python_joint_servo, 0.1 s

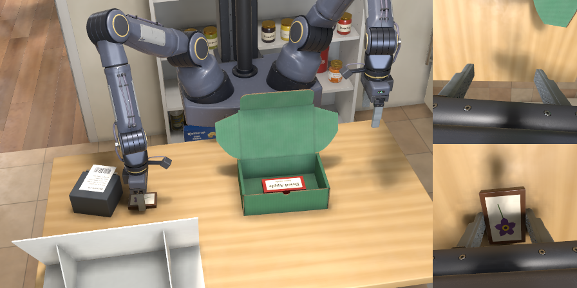R joints 38 41 6 106 -47 29 -76, 387 -401 15, 0 0 -100, 99 -12 0, 57. L joints 13 18 16 101 -27 65 -82, 439 264 260, 0 0 -100, -99 10 0, 88. Torso joints 591. Base. Camera 1670 -325 1218, -78 10 -62, 16 99 -5
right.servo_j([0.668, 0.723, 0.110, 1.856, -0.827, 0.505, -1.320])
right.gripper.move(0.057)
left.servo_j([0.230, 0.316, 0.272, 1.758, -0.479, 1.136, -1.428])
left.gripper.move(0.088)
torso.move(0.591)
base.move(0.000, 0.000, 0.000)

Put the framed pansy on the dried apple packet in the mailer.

right.servo_j([0.673, 0.695, 0.125, 1.865, -0.813, 0.526, -1.334])
right.gripper.move(0.043)
